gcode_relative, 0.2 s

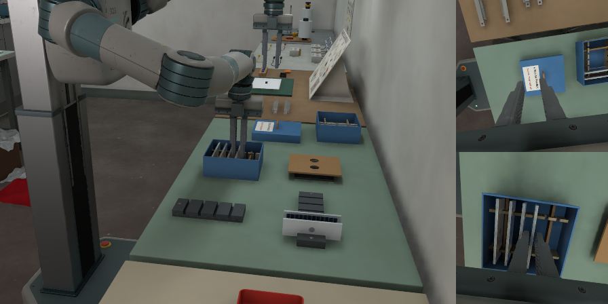R 508 -123 52, 0 0 -100, 100 -1 0, 13. L 566 248 238, 0 -1 -100, 100 0 0, 30. Base. Camera 665 -1353 557, -14 92 -38, 99 16 2

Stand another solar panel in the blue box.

T1 G91 G1 X-0.9 Y0.1 Z13.7 A0.0 B0.0 C0.0 S18.6
